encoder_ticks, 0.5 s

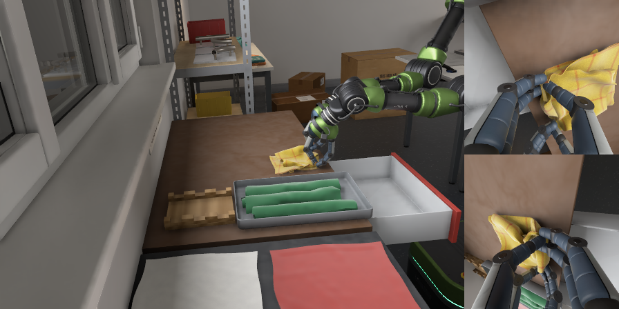R joints -26 31 66 -29 -37 -143, 745 59 830, 40 10 -91, -91 -6 -41, 0, tips 0 -2 141, 12 5 147, -12 -3 144. L joints -2 33 67 18 -55 158, 749 159 819, 10 -7 -99, 93 -35 12, 0, tips 0 10 145, 12 -1 145, -12 -2 147. Torso joints 568. Base. Camera 1076 1332 1370, -4 -92 -39, -99 7 -7
1747,2396,2796,1717,1626,419,0,0,-2,141,12,5,147,-12,-3,144,2023,2419,2809,2247,1418,3847,0,0,10,145,12,-1,145,-12,-2,147,568,0,0,2048

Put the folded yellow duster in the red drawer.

1759,2443,2766,1804,1554,349,0,0,18,129,12,-17,134,-12,-21,133,2027,2396,2865,2261,1428,3841,0,0,-18,127,12,17,134,-12,22,132,568,0,0,2048
